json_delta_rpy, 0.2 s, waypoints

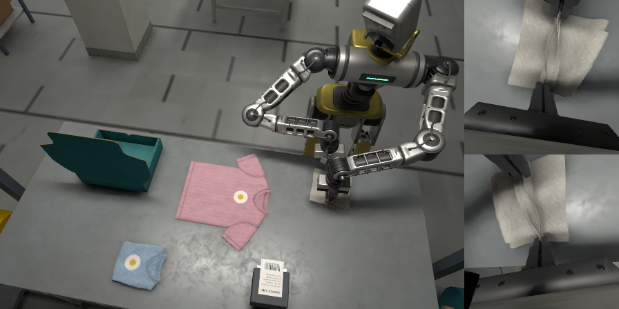R 299 -90 46, 18 20 -96, -2 -98 -21, 3. L 424 -89 48, 0 8 -100, 2 100 8, 2. Base. Camera 1023 -381 1207, -53 -8 -84, -15 99 0

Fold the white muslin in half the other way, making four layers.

{"right": {"position": {"x": -0.2, "y": -13.5, "z": -13.6}, "grip": 0.04}, "left": {"position": {"x": 0.6, "y": -12.9, "z": -12.4}, "rotation": {"roll": -2.0, "pitch": -0.1, "yaw": -0.3}, "grip": 0.00}, "base": {"forward": 0.1, "left": -0.1, "turn_left": 0.0}}
